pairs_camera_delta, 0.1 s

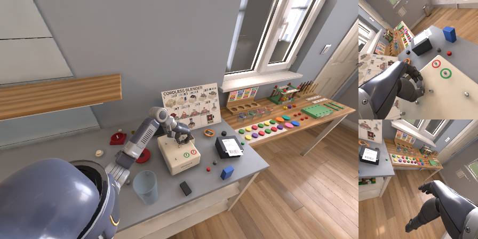R 506 205 245, 0 77 64, 48 -56 68, 96, tips 15 -12 123, 21 106 124, 4 106 125, -13 107 122, -28 104 102. L 20 123 716, 0 77 63, -95 20 -24, 19, tips 15 -29 124, 24 -63 125, 7 -64 125, -9 -40 61, -21 -39 56. Base. Head 28 39. Camera 656, 0 -77 -64

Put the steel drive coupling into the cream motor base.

R: position x=+0 y=+0 z=+0 rotation rx=+0.0 ry=+0.0 rz=+0.0 | L: position x=-2 y=-6 z=-3 grip=-15 thumb thumb_x=+1 thumb_y=-14 thumb_z=-4 index index_x=-1 index_y=+6 index_z=-2 middle middle_x=+0 middle_y=+6 middle_z=-2 ring ring_x=-1 ring_y=+0 ring_z=-2 little little_x=+0 little_y=+0 little_z=-2 | base forward=+0 left=+0 turn_left=+0.0 | head pan=-0.1 tilt=+0.0
